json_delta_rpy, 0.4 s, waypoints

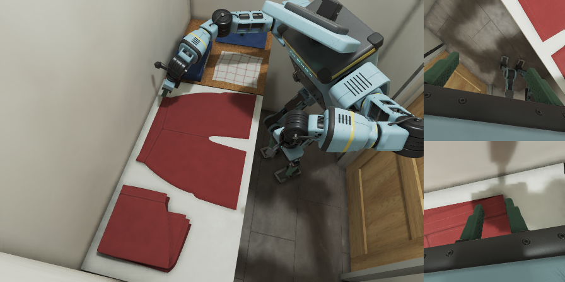R 733 -269 66, 35 -24 -90, -57 -82 0, 36. L 470 345 220, 0 0 -100, 0 -100 0, 110. Base. Camera 876 654 1059, -21 -48 -85, -92 39 0

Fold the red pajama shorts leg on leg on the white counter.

{"right": {"position": {"x": 1.7, "y": -1.4, "z": -2.3}, "rotation": {"roll": -0.1, "pitch": -0.1, "yaw": 0.0}}, "left": {"position": {"x": 0.0, "y": 0.5, "z": -0.3}, "rotation": {"roll": -0.1, "pitch": 0.0, "yaw": 0.0}}, "base": {"forward": 0.1, "left": 0.1, "turn_left": 0.0}}
